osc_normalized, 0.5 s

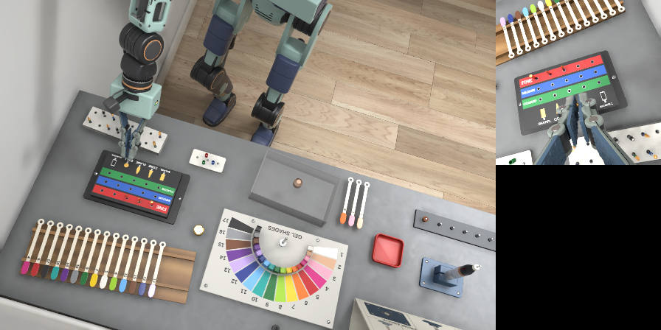R 650 -17 109, 47 12 -87, 26 -97 0, 4. Base. Camera 942 356 1161, -37 -10 -92, -53 84 11

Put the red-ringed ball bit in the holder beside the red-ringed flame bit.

[0.502, 0.080, -0.114, -0.002, 0.004, 0.052, 1.00, 0.000, 0.000, 0.000]
